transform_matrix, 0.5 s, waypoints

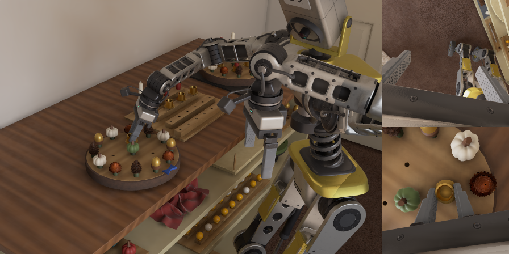R 514 -267 66, 42 0 -91, 1 -100 0, 28. L 296 341 356, 0 0 -100, 0 -100 0, 110. Base. Camera 608 1184 914, -17 -86 -49, -98 18 3
right matrix: 0.906 0.006 0.422 0.514 0.005 -1.000 0.003 -0.267 0.422 -0.001 -0.907 0.066; gripper: 0.028
left matrix: 1.000 0.000 0.000 0.296 0.000 -1.000 0.000 0.341 0.000 0.000 -1.000 0.356; gripper: 0.110
base: 0.000 0.000 0.000

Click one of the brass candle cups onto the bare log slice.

right matrix: 0.907 0.006 0.422 0.514 0.005 -1.000 0.003 -0.268 0.422 -0.001 -0.907 0.046; gripper: 0.018
